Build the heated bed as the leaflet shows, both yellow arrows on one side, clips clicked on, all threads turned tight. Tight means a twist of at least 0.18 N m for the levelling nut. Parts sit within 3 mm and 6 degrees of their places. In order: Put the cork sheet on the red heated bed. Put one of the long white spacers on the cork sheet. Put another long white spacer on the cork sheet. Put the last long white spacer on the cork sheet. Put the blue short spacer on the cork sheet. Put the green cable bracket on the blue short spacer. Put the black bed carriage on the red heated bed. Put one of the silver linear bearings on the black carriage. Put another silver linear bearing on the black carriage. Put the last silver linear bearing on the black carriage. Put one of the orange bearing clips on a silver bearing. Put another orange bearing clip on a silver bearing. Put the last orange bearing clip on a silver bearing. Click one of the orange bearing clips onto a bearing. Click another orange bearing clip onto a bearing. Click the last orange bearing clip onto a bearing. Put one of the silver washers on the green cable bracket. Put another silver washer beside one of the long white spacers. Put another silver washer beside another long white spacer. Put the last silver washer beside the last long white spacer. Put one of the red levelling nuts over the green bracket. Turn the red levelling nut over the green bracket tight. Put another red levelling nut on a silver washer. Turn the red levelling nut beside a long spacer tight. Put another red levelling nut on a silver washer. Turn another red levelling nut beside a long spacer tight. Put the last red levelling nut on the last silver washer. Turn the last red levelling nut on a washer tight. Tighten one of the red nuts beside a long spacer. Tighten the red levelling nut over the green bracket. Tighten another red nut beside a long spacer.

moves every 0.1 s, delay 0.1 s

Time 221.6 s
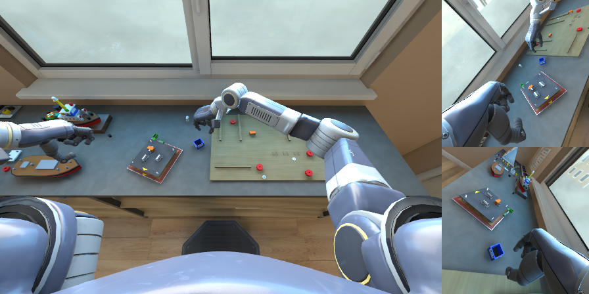C558 R487633358499600501404498529022t514521624i515573626m506543574r490540566l478539559e579587308 L395599310501600500452500412021t517478607i517428608m506457574r490460566l479461560e384592226 E500557

R550499509500490500500e522499490
R550499509500490499500e518499491
R549499509500490500500e515499492
R549499509499490500500e512498494
R550500509500490500500e509497497
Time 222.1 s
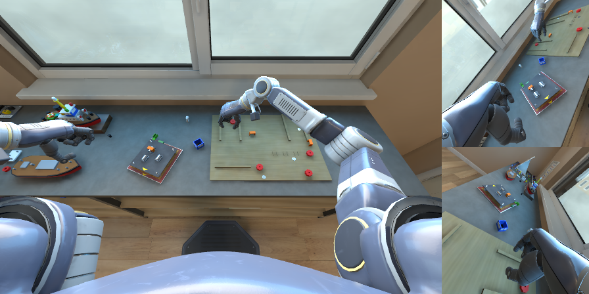C558 R514632363497600501401497511022t514521624i515573626m506543574r490540566l478539559e589586303 L395599310501600500452500412021t517478607i517428608m506457574r490460566l479461560e384592226 E500557

R550501509500490500500e508494498
R548503509500490499500
R539511507500490499500
R527519505500490500500
R513520502500493500500
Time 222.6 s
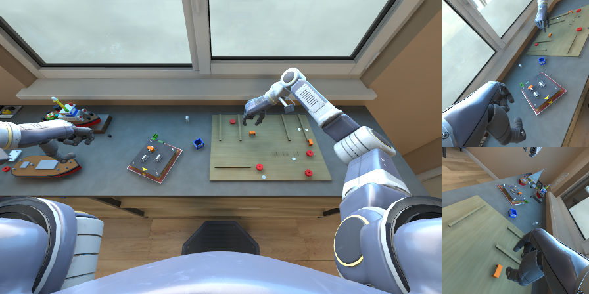C558 R537636368498600500400498492022t514521624i515573626m506543574r490540566l478539559e590585303 L395599310500600500452500412021t517478607i517428608m506457574r490460566l479461560e383592226 E500557

R504516500
R501509499
hold
hold
hold
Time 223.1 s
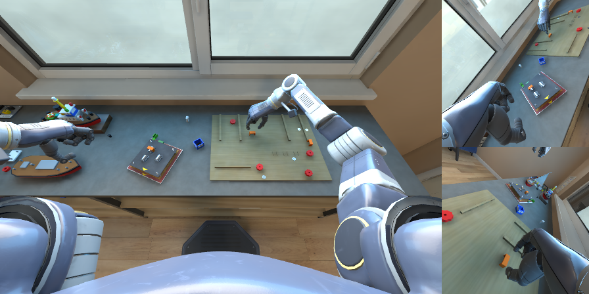C558 R539642369498600500401498487022t514521624i515573626m506543574r490540566l478539559e589586303 L395599310500600500452500412021t517478607i517428608m506457574r490460566l479461560e384592226 E500557

R499509497500503499500
R499519496500506499500
R500520497500505500500
R501515498
R501508499
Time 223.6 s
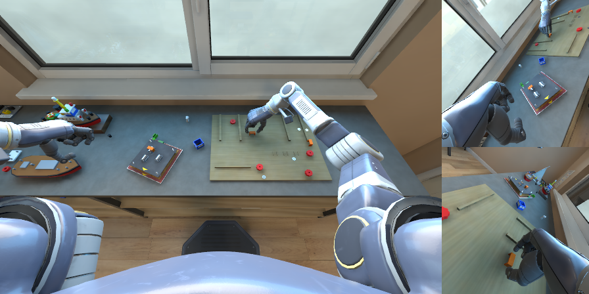C558 R539649368498600500400498494022t514521624i515573626m506543574r490540566l478539559e589590301 L395599310501600500452500412021t517478607i517428608m506457574r490460566l479461560e384592226 E500557

hold
R500500499
Rt500504500i500495500
Rt500505500i500494500
Ri500494500
Rt500504500i500494500
